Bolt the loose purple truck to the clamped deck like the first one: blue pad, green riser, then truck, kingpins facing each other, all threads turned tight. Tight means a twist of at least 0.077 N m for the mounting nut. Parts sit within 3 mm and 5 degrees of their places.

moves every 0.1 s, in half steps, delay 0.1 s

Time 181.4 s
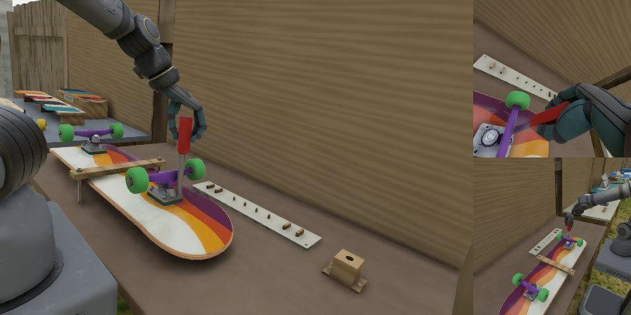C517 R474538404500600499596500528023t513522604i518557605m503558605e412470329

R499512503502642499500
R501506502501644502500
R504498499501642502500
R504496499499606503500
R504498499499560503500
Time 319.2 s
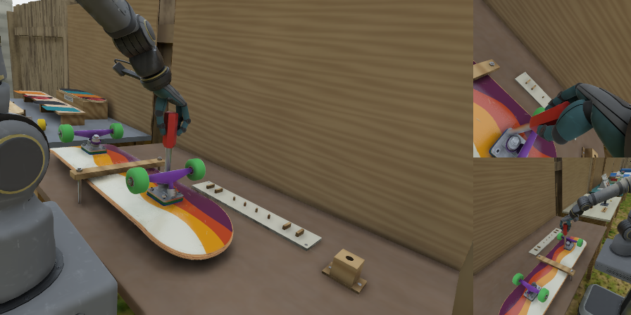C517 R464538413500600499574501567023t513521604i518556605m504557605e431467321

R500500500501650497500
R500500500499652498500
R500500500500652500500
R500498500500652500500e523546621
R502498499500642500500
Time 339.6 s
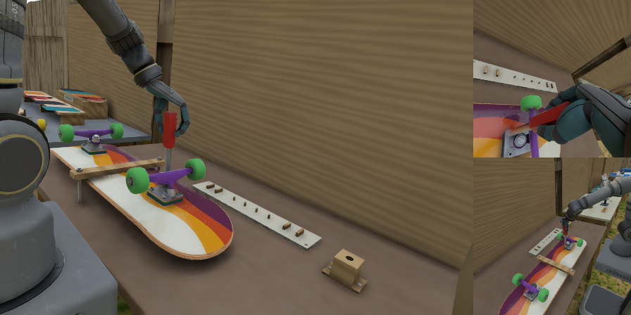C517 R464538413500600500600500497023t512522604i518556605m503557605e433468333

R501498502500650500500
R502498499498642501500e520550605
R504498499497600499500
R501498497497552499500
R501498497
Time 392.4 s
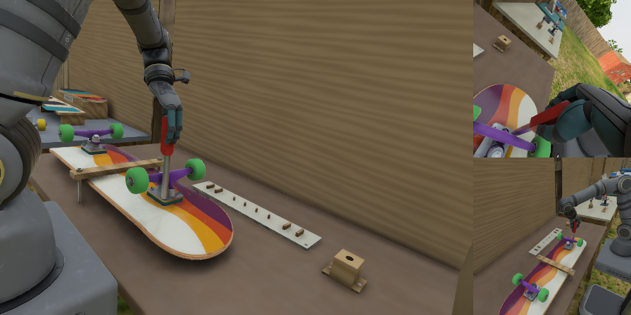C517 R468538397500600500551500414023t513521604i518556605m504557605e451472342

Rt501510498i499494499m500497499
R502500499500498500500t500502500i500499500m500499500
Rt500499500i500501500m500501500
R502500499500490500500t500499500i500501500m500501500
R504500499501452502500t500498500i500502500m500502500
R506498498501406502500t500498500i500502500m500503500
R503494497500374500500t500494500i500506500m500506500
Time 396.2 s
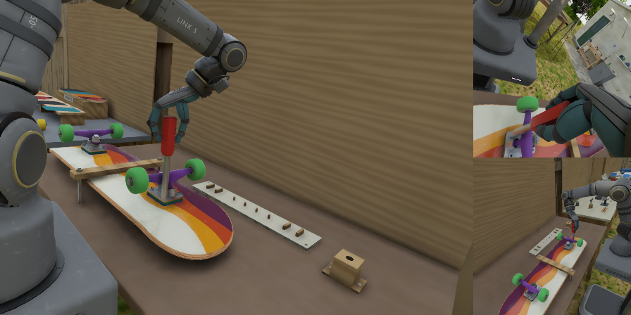C517 R467538397500600500401500489024t513521604i518558605m503558605e436474353

R500498500500626500500i500489497m500494498
R501496502500638500500t501515496
R503496501499642503500e556480294
R504496501501644502500i500490498
R504496501503648501500
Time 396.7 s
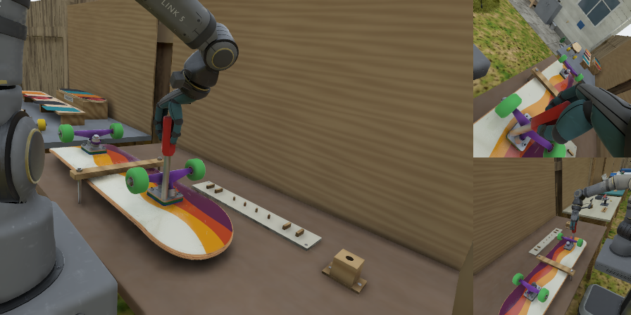C517 R467539397500600498431502572023t512522604i518557605m503558605e439468328

R504498501503648497500
R503500501503646497500
R504502501501640497500
R504502501502638499500
R503500501502636499500
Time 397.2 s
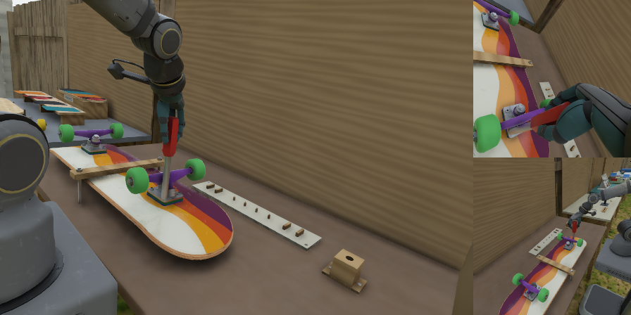C517 R468538396500600499529501596023t512522604i518556605m503558605e432470303

R501498502502638499500
R501498502500644500500
R501498502502648499500
R503496501502650499500t503516495i499491497
R503498501502650499500
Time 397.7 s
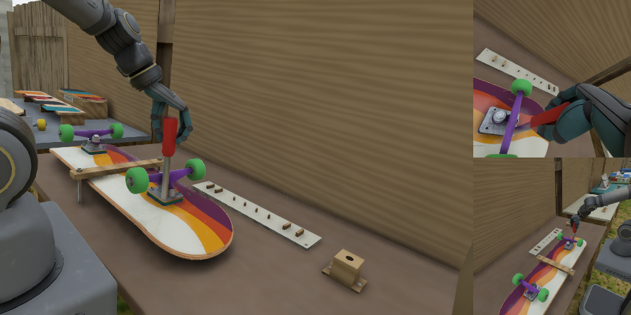C517 R468538396499600499597501524023t512522604i518557605m503558605e414470316

R504500499502650499500
R502498499502650499500e701506597
R503498501501648497500
R501500502497612499500
hold
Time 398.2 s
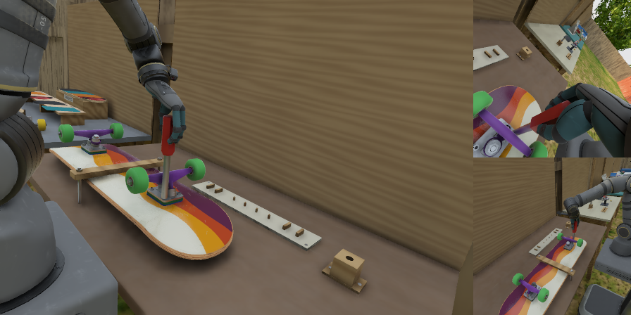C517 R468538397499600502566502425023t513522604i518557605m503558605e443469336

R497500499497522499500
hold
R501500497
hold
Rt501509498i500494499m500497499
Rt500502500i500499500m500499500
Rt500499500i500501500m500501500
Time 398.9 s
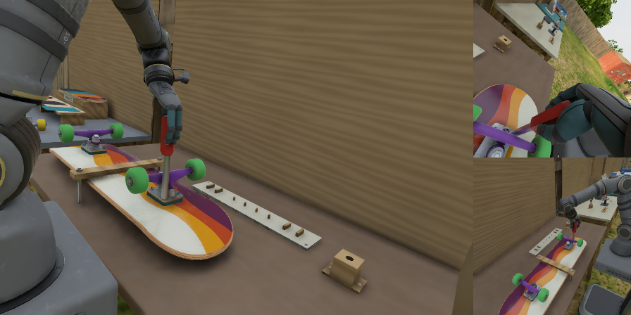C517 R468538397500600500552500414024t513522604i518558605m503558605e451472342

Rt500499500i500501500m500502500
R502500499500482500500t500498500i500502500m500502500
R504498499501438502500t500498500i500503500m500503500
R504496499501394502500t500494500i500506500m500505500
R501494497500368500500i500504500
R499492498499360498500e302496410
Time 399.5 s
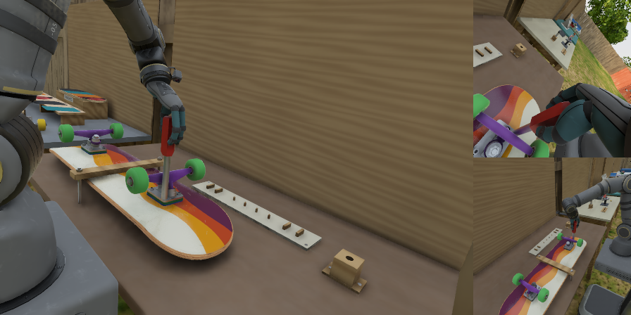C517 R468538397499600501574502433032t513518604i518562605m503562605e443469337

R500496500499356498500i500501500
R503498501502354499500
R504500501502352499500m501500500
R504502501502354499500
R505502502501358497500
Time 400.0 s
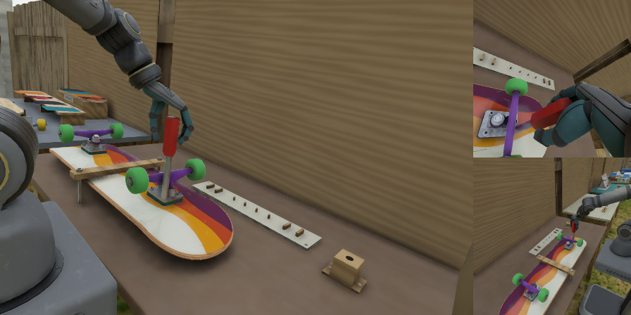C517 R467538396498600500595502530038t513514604i518565605m503565605e413470317

R505502502502364499500
R505500502502366499500
R504498501502366499500
R504496501502362499500
R505494502502358499500
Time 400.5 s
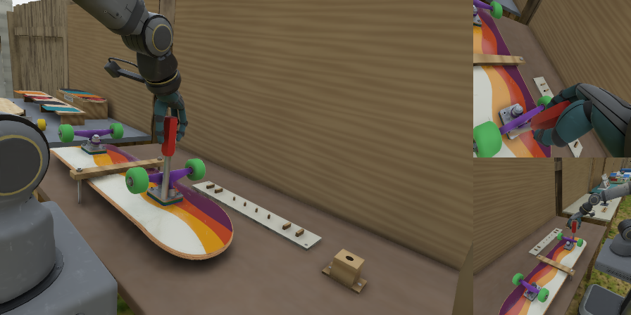C517 R467538397499600499525501597038t513514604i518565605m504565605e430470304

R503496503502354499500
R501500502502354499500
R500502500502354499500
R500502500502356499500
R502502499502356499500
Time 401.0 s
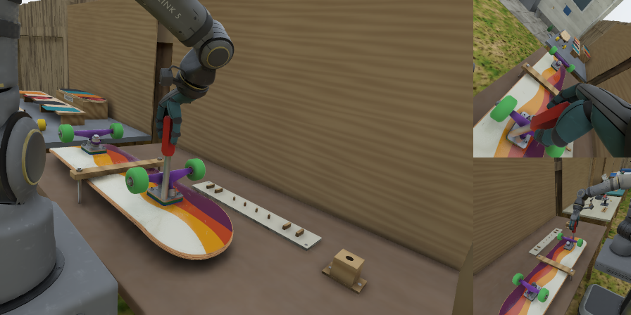C517 R467538396500600498428501569038t513514604i518565605m504565605e440467325

R504502499501366502500
R503502497499406504500
hold
R501500497501484502500
hold
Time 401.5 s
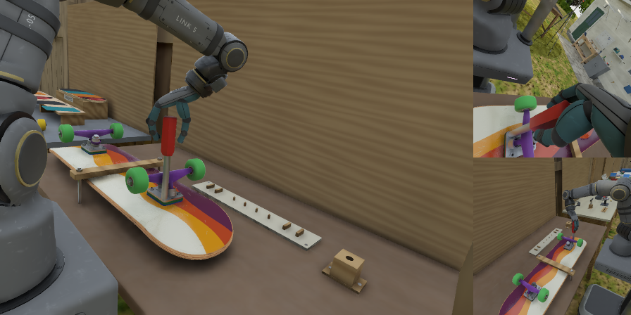C517 R467538397500600500400500494038t513514604i518565605m504565605e435474353

hold
Rt499500500i500499500m500499500
R501500497500498500500t499505500i500495500m500495500
R501500497500496500500
R501500497500492500500t500505500i500495500m500495500
R504500499500492500500t500504500i500495500m500495500
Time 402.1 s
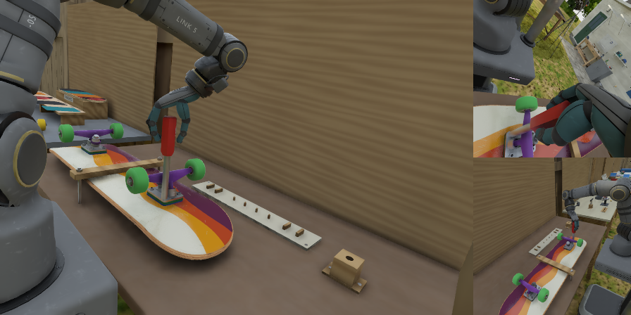C517 R467538397500600500400500491031t512517604i518561605m504561605e435474353

R502500499500492500500t500504500i500495500m500495500
R502500499500500500500t500501500i500499500m500499500
R500502500500544500500t501506499i499497499m500499499
R500504500500592500500t501512497i499493498m500497499e497472436
R501500502500628500500t501516495i499490497m500495498
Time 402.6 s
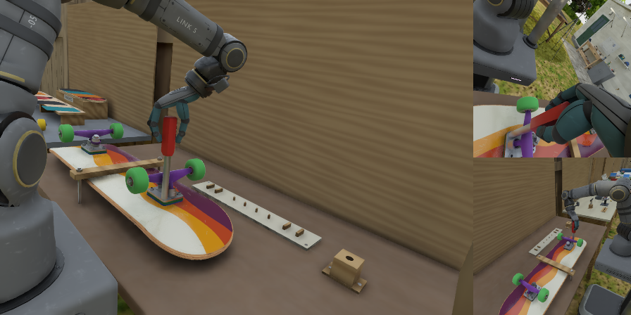C517 R467538397500600500400500493025t513520605i518557605m504558605e436474352

R501496502500638500500
R503496501499642503500t502515496i500489497m500493498e556480294
R504496501501644502500
R506496500503648501500
R504498501503648497500
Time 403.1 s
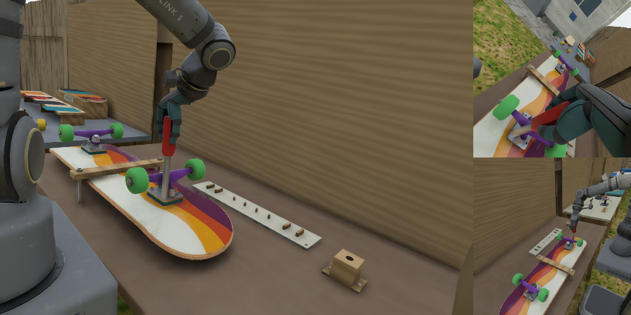C517 R467539396500600498439501579023t512521604i518556605m504557605e442468319

R504500501503646497500
R504502501501640497500
R504502501502638499500
R503500501503636501500
R501498502500638500500
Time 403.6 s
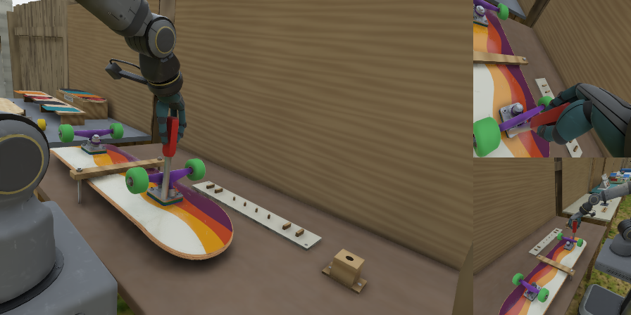C517 R468538396500600499538501592023t512521604i518556605m504557605e427470304

R501498502500644500500
R501496502500648500500
R503496501501650497500
R503498501501648497500
R504500499501646497500
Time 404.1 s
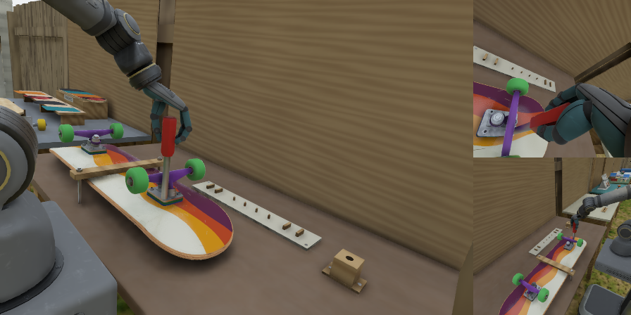C517 R468538396499600499599501513023t513521604i518556605m504557605e414470320

R502498499504646499500e701504591
R502496499502646499500
R500500500499614498500
R500502500496568499500
hold
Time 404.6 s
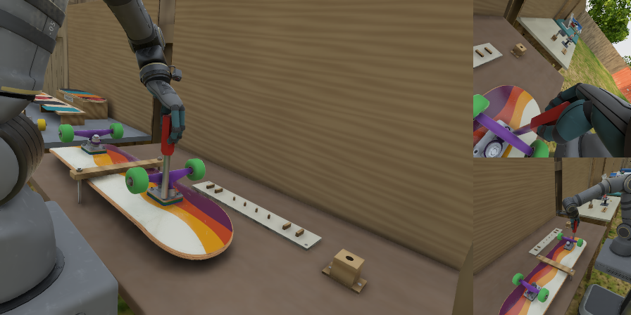C517 R468538396499600501561501421023t513521604i518556605m504557605e448471339

R499500498
hold
hold
Rt501511498i500494499m500496499
R502500499500498500500t500503500i500499500m500499500
Rt500499500i500501500m500501500
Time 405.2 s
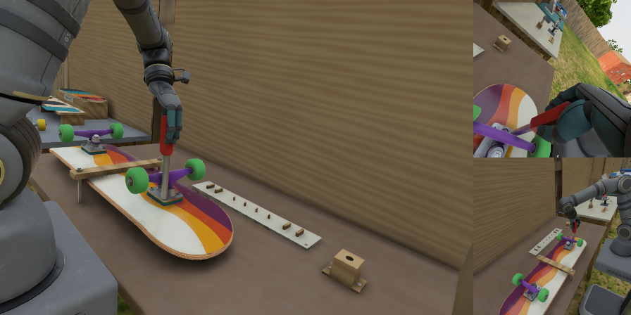C517 R468538396500600500552500414023t512521604i518556605m504557605e451472342

R502500499500490500500t500499500i500501500m500501500
R504500499500452500500t500498500i500502500m500502500
R506498498502408499500t500498500i500502500m500503500
R503496497500378500500t500494500i500506500m500506500
R501492497499368498500t500495500i500506500e302488417
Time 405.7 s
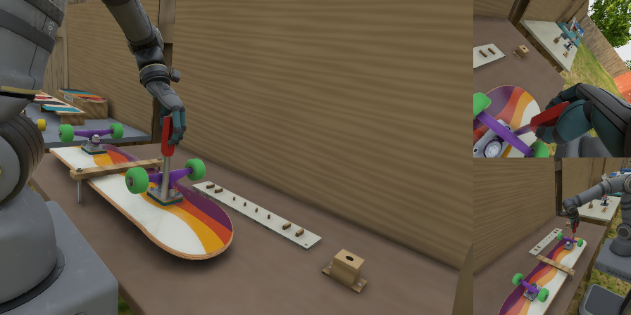C517 R468538397499600501576501435030t512518605i518559605m504560606e446470338

R500494500497364499500
R501496502500358500500
R503498501502354499500
R504502501502352499500
R504502501502356499500
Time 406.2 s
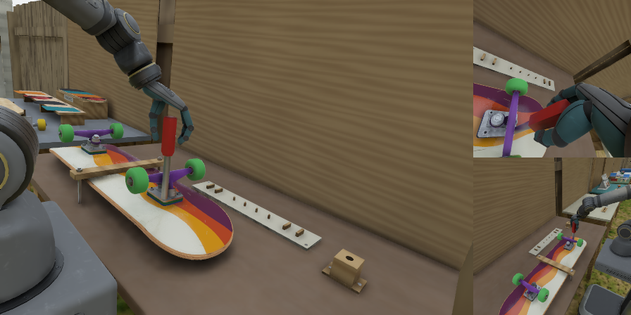C517 R467538396499600499595501532039t512513605i518565606m504565606e413470319

R505502502502360499500
R505502502502364499500
R505500502502366499500
R504498501500364500500
R504494501500360500500
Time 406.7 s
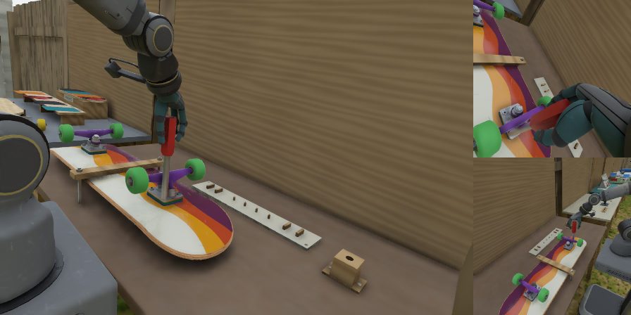C517 R467538397499600499523501597039t512513605i518565606m504565606e428470304

R503494501502354499500
R501496504502352499500
R501502502502352499500
R500504500502356499500
R502502499504356501500
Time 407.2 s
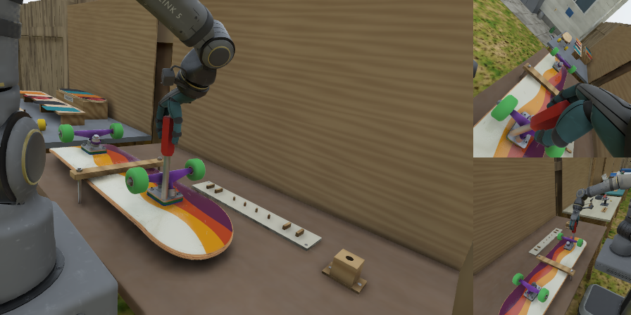C517 R467538396500600498426501567039t512513605i518565606m504565606e441468322

R501502497503354501500
R503502497499382504500
R503502497499430503500
R503500497499472503500
hold
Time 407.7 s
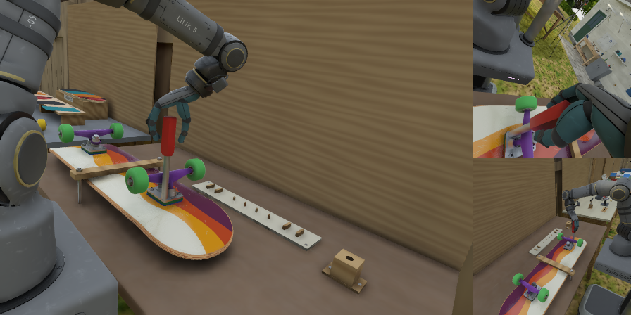C517 R467538397500600500400500491039t512513605i518565606m504565606e435474352

hold
hold
R502500499500496500500t501505500i500496500m500496500
R502500499500490500500t501506500i500495500m500494500
R503500501500486500500t500506500i500494500m500494500
R503500501500486500500t500505500i500494500m500494500
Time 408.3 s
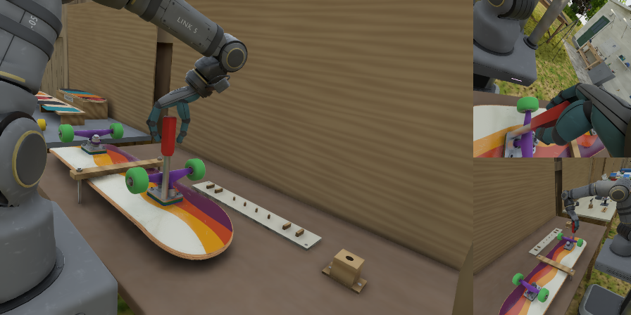C517 R467538396500600500401500486030t513518605i518561606m504560606e436474353

R502500499500494500500t500504500
R499502498500510500500t500502499m500498499
R500502500500554500500t501509497i499495498m500497498
R500504500500600500500t501515496i499492497m500496498
R501498502502634499500t501516496i499491497m500495498
